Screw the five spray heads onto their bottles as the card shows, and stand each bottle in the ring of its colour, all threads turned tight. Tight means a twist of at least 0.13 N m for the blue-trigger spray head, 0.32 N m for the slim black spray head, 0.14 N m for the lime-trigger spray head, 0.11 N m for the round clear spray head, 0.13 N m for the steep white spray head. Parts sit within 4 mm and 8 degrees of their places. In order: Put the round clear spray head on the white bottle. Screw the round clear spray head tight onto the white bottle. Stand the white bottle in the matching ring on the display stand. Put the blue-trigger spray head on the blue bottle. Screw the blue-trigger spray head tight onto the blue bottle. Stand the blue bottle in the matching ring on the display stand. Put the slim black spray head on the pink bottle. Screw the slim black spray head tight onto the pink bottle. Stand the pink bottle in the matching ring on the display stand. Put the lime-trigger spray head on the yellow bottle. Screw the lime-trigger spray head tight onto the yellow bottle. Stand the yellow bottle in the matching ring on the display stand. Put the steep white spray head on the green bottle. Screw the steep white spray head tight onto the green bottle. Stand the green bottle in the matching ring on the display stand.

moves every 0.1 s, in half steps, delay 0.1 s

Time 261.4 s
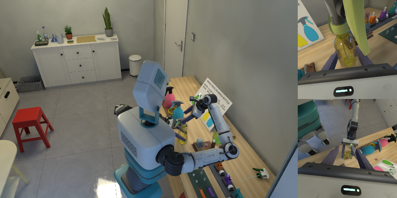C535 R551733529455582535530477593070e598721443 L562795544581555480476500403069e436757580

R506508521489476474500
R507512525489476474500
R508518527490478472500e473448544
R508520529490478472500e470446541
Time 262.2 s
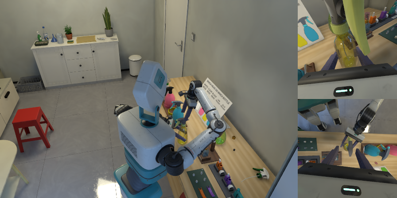C535 R554740540484598507488491599070e584700466 L562795544581555480476500403069e436757580

R510516528491480476500e452468539
R509518524493484481500e460478531
R505540515496490489500
R502564506
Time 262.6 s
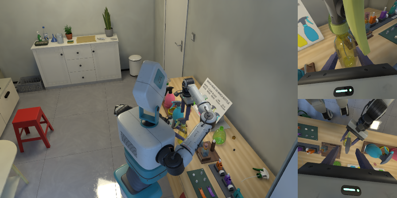C535 R555744546499600500474500596070e574693475 L562795544581555480476500403069e436757580

R500578500
R502578499
R500568500
R500550500
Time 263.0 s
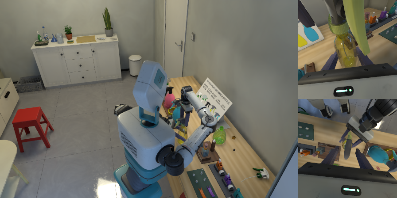C535 R556761546500600499473501596070e576701475 L562795544581555480476500403069e436757580

R500526500
R500508500
hold
hold
R500500500500500500492
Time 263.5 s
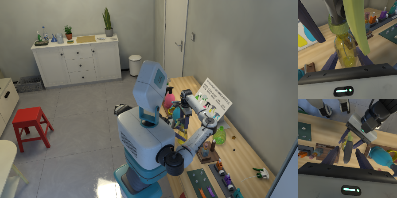C535 R556765546500600500473500596070e577704475 L562795544581555480476500403069e436757580

hold
hold
R500500500500500500492
hold
R500500500500500500492
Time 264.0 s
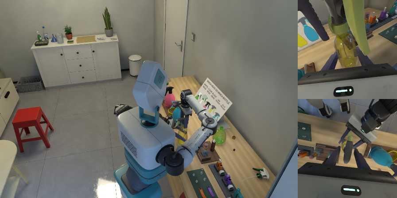C535 R556765546500600500473500596056e577704475 L562795544581555480476500403069e436757580

hold
R501500502500500500492
hold
R500500500500500500492
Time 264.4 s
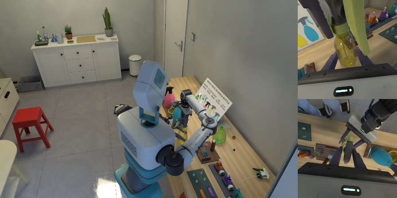C535 R556765546500600500473500596040e577704475 L562795544581555480476500403069e436757580

hold
R500500500500500500492
hold
hold
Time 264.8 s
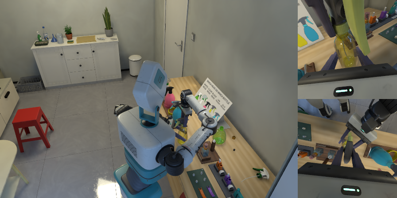C535 R556765546500600500473500596031e577704475 L562795544581555480476500403069e436757580

R501500502500508500500
R501500502500546500492
R500502500502584499500
R500502500502602499500
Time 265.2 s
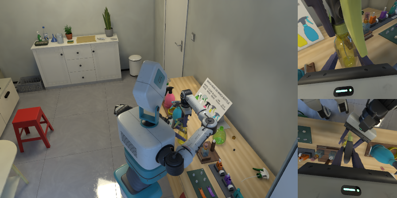C535 R556765546500600499487501599031e577704475 L562795544581555480476500403069e436757580

R501502502500606500500
R501502502500606500500
R501502502501606497500
R500502500501608497500 L500502500501500502500
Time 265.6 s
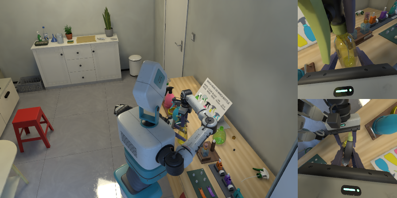C535 R556765546500600499561501579031e577703475 L562795544581555480475500403069e436757580

R501502502499608498500
R503502501499606498500
R502502499499606498500
R502502499499606498500
